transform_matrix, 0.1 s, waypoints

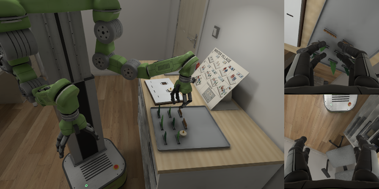R 368 -126 964, 0 0 -100, 0 100 0, 126, tips 18 -74 147, 18 74 147, -18 74 147, -18 -74 147. L 427 422 965, 0 -1 -100, 100 -4 0, 29, tips 18 23 146, 18 -23 147, -18 -23 147, -18 23 147. Base. Camera 874 -197 1524, -65 51 -57, 60 80 3
right matrix: -1.000 0.000 -0.002 0.368 0.000 1.000 -0.001 -0.126 0.002 -0.001 -1.000 0.964; gripper: 0.126; thumb: 0.018 -0.074 0.147; index: 0.018 0.074 0.147; middle: -0.018 0.074 0.147; ring: -0.018 -0.074 0.147
left matrix: 0.044 0.999 -0.003 0.427 0.999 -0.044 -0.008 0.422 -0.008 -0.003 -1.000 0.965; gripper: 0.029; thumb: 0.018 0.023 0.146; index: 0.018 -0.023 0.147; middle: -0.018 -0.023 0.147; ring: -0.018 0.023 0.147
base: 0.000 0.000 0.000

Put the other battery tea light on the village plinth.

right matrix: -1.000 0.000 -0.001 0.367 0.000 1.000 0.000 -0.126 0.001 0.000 -1.000 0.964
left matrix: 0.045 0.999 0.008 0.490 0.999 -0.045 -0.015 0.377 -0.014 0.009 -1.000 0.963; index: 0.018 -0.022 0.147
